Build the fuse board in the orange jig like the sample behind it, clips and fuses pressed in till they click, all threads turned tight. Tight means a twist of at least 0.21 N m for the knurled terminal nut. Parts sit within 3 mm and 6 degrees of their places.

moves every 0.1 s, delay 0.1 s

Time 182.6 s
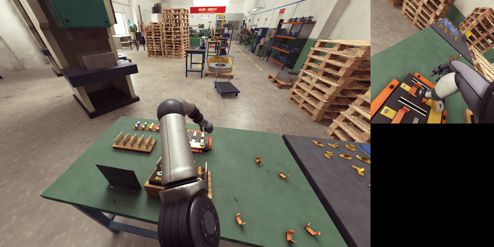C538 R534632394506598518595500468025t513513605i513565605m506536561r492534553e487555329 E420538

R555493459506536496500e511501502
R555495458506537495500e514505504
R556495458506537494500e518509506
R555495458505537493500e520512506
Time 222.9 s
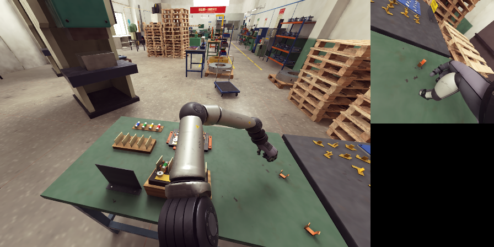C538 R599627340514598514568500426026t513513605i513565606m505536562r491533555e506561332 E420538

R559498471499509501500
R546508477499507501500e548546487
R529517484e532528487
R513516491e517512493
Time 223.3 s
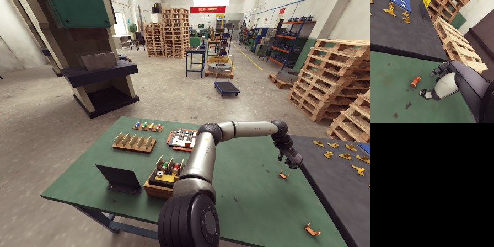C538 R618627330514599510559500420026t513513605i513565606m505536563r491533555e522583330 E420538

R503510496e506506497
Re501502499
hold
hold
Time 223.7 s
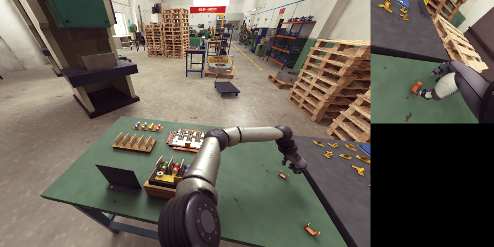C538 R622632328514599510558500419026t513513605i513565606m505536562r491533555e526586329 E420538

hold
R499510500
R499521502500499500500
R499531502
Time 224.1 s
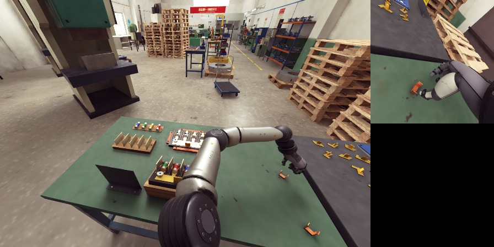C538 R622632328514598510558500419026t513513605i513565606m505536562r491533555e526586329 E420538

R499533501
R499530500
R499524499
R498515499
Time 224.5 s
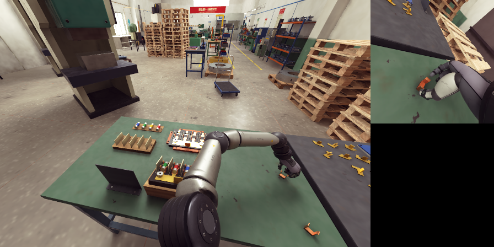C538 R622643329514599510559500419026t513513605i513565606m505536563r491533555e527589328 E420538

hold
R499501499
hold
hold
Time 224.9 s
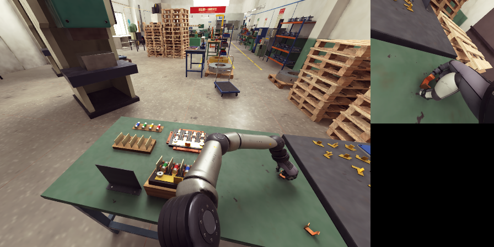C538 R622647329514599510559500419026t513513605i513565606m505536562r491533555e528590328 E420538

hold
hold
hold
R498498499
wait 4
Rt500505500i500494500
hold
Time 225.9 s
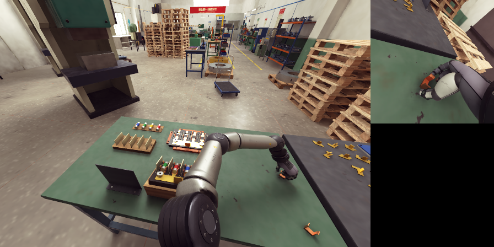C538 R622647329514599510559500419026t513513605i513565606m505536562r491533555e528590328 E420538

Rt500505500i500494500
Rt500505500i500494500
Rt500505500i500494500
Rt500505500i500494500
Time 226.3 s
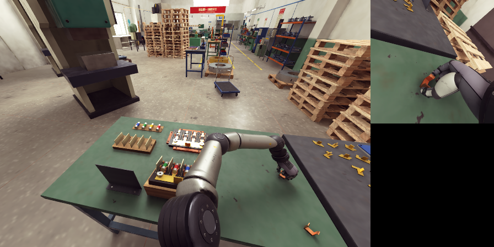C538 R622647329514599510559500419017t513518605i513558606m505536562r491533555e528590328 E420538

Rt500502499i500497499
Rt500506499i501493498m500500499r500500499
Rt501510498i502489497m500500497r500500498
Rt501513497i502488497r500500497
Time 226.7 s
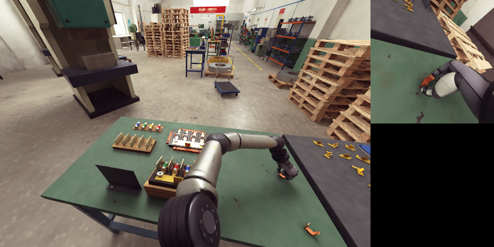C538 R622647329514599510559500419014t513520605i513555605m505536562r491534555e528590328 E420538

Rm500500497
Rt501513497i501488497m500500497r500500498
Rr500500498
Rm500500497r500500498
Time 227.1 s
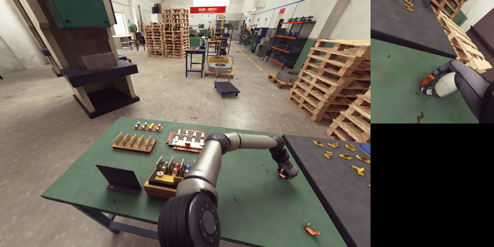C538 R622647329514599510559500419013t513521605i513555606m505537558r491534552e528590328 E420538

hold
Rm500500497r500501498
R499496500
R498484500
R494471502501499500500i502487496m500501498r500501498
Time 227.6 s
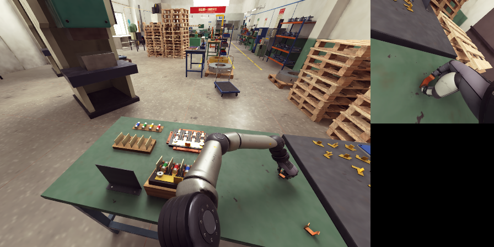C538 R622647329514599510559500419013t513520605i512555606m506537554r491534549e528590328 E420538

R479469511501496499500
R461476522502493499500
R446486530502491499500
R440491534502490499500e448454510
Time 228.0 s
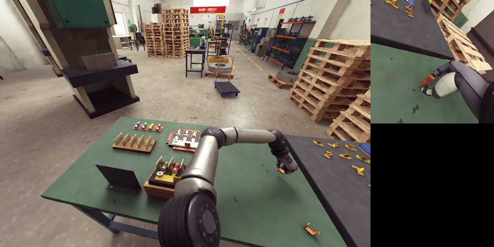C538 R617638332514598512562501421013t513520605i512555606m506538553r491535548e521583331 E420538

R439493535502489499500e451459505
R439494535502489499500
R439494535502489500500
R439494535503489500500
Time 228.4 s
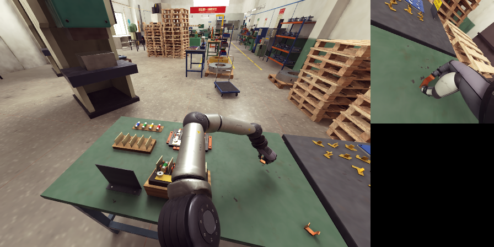C538 R598636344514598516571502429013t513520605i512555606m506538553r491535547e505569333 E420538

R439494535503489500500
R439494535503489500500
R439494535502490499500
R439494535502490500500
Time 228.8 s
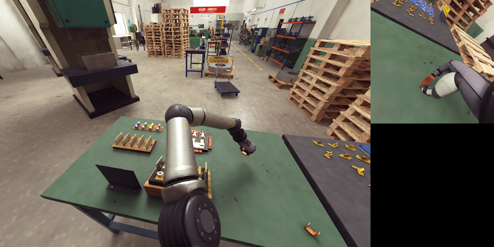C538 R578634356512597521579503439013t513520605i513555606m506538553r491535547e490561331 E420538

R439495535502490500500
R439494535503489500500
R440494535503489500500
R440494535503489500500
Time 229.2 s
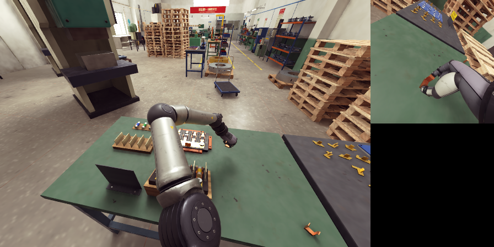C538 R558632368510596524586504449013t513520605i513555606m506538553r491535547e477558327 E420538

R440495535503489500500
R439495535503489500500
R440496535503489500500
R440497535502489501500
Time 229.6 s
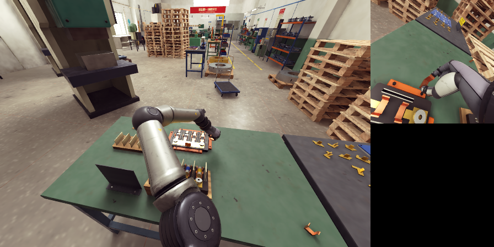C538 R538631381507596529592505460013t513520605i513555606m506538553r491535547e467559323 E420538

R440498535503489501500
R440501535503489501500
R441507534503490501500
R445514532502490501500
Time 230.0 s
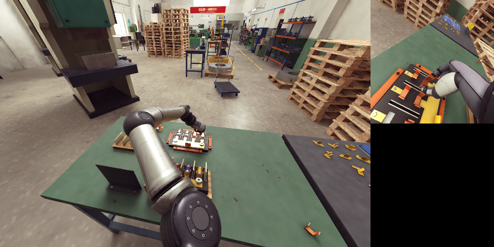C538 R518630393503595532596507472013t513520605i512555606m506538553r491535547e462562321 E420538

R458521525502492501500
R473525516
R487520507
hold
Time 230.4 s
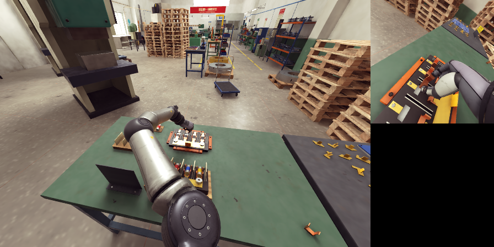C538 R502637402499594534598508481013t513520605i513555606m506538553r491535547e461569321 E420538

hold
hold
hold
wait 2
R501499499
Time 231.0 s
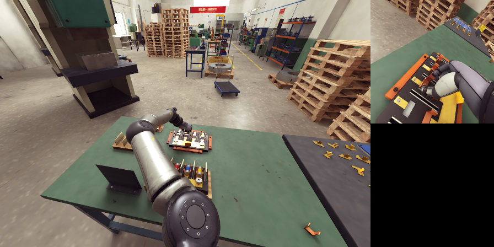C538 R501639403498594534598508482013t513520605i513555606m506538553r491535547e461571322 E420538

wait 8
R500501499501499500500
R500503499502499500500
R499505499
R500505498
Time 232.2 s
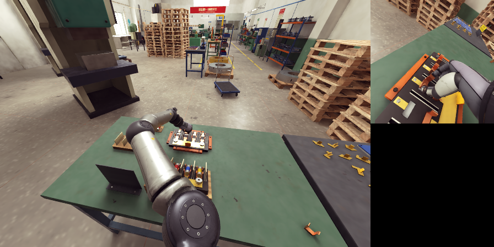C538 R501640403498594535598508483013t513520605i513555606m506538553r491535547e461571322 E420538

R501504497
R502502495
R502500496497501500500t500512497r500501499
R501500498493501499500
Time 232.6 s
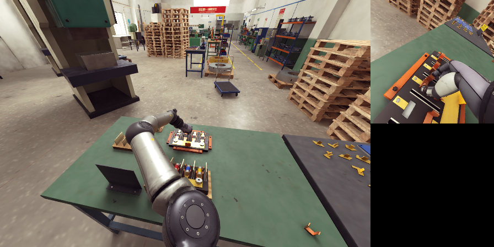C538 R501642403498593536598509483013t513520605i513555606m506538553r491535547e460572322 E420538

R500500502487501497500
R499501505483500495500
R499501505486500496500
R499501503
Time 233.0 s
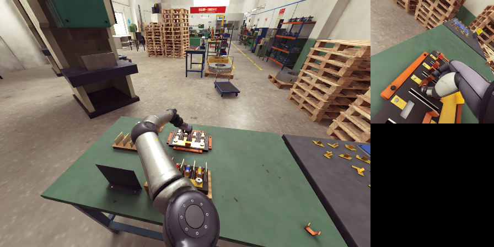C538 R501642403501597525598504481013t512520605i513554606m506538553r491536546e465575325 E420538

R499500500498500499500
hold
hold
hold
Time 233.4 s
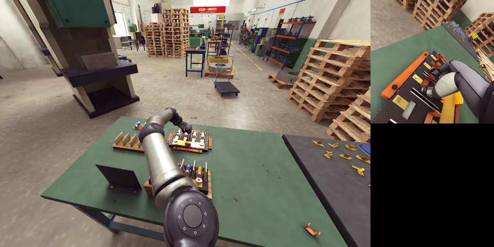C538 R501643403503598518598500481013t512520605i513554606m506538553r491536546e468578327 E420538

Rt500510498i501491497
R499499499t500503499i500497499
R499498499t500499500i500501500
Rt500498500i500502500
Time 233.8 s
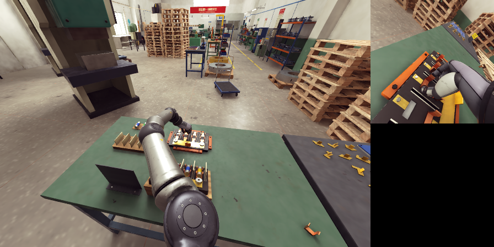C538 R501643403503598518598500481014t512520605i512555605m506538553r491536546e468578327 E420538

R499498499t500497500i500503500
R499495499t500496500i500504500
R499482499t500493500i500509500m500499504r500499504
R502468496500501500500t500496500i500507500m500500505r500497505
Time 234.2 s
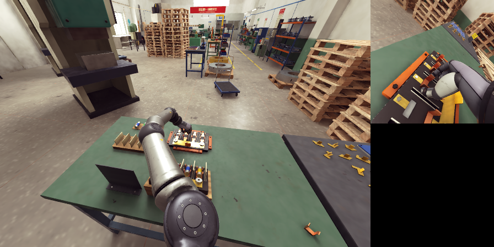C538 R501642404503598518598500481019t512517605i512559606m506538553r491536546e468578327 E420538

R514464483498503500500m500500506r500498506
R527470469496505501500m500500505r500499505
R540481456495508501500m500500504
R546490449494509502500t501500500m500500503r500500502
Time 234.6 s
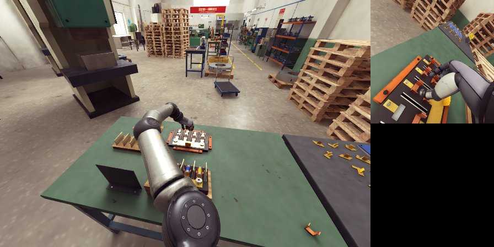C538 R504633400503599516598500479026t512513605i512566606m506537559r491534553e465570324 E420538

R548495445494510502500
R549496444494510502500r500500501
R549497444493510501500
R549497445493510502500
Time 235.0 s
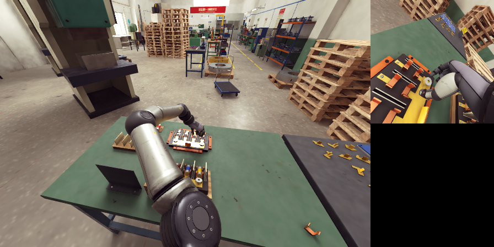C538 R520630383502599510595501468026t513513604i512566606m506537562r491534555e464560321 E420538

R549497445493510502500
R550497445494510502500
R549497444494510502500
R549497444494510503500e524488507
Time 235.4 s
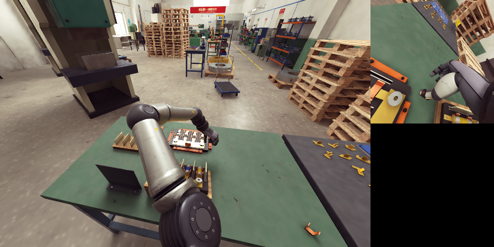C538 R536629364500600502591501458026t513513604i512566606m506537562r491534555e467555321 E420538

R549497444494510503500e528490509
R549498445494510503500
R549498445494510503500
R549498445494510503500
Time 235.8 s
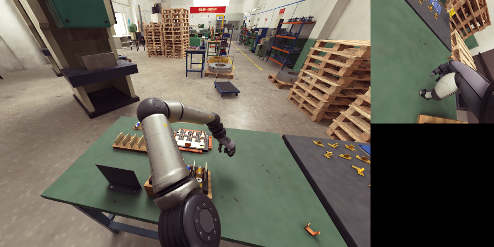C538 R552629346496600496585501448026t513513604i512566606m506537562r491534555e475551324 E420538

R549497445494510503500
R549497445495510503500
R549497444495510504500
R549497444495510504500
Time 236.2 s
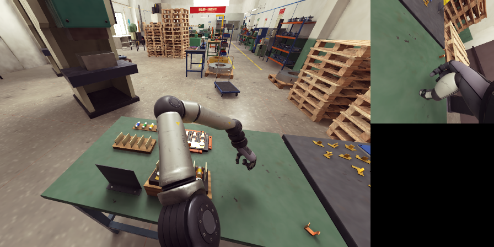C538 R568628328491599490579501438026t513513604i512566606m505537562r491534555e487552328 E420538

R549497444495510504500
R549497445495509504500e547538511
R548497445495509504500e548554510
R548497445495509504500e552568506
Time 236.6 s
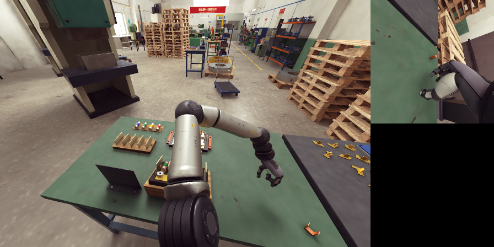C538 R585627309485598486571501429026t513513604i512566606m506537562r491534555e502559332 E420538

R549497445495509504500
R550497445496510504500e565562484
R550497444496510505500e568546473
R547499445497510505500e567529466
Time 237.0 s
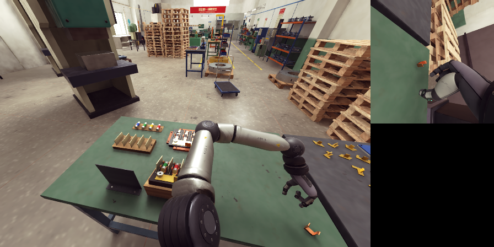C538 R601627292478596482563500422026t513513604i512566606m506537562r491534555e521581331 E420538

R536508456498508503500
R523517471499505502500
R510517486
hold
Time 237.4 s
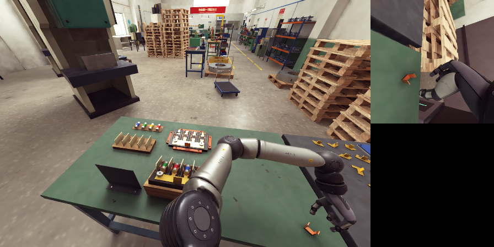C538 R614629277471594482555501416026t513513604i512566606m506537562r491534555e539590322 E420538

hold
hold
hold
hold
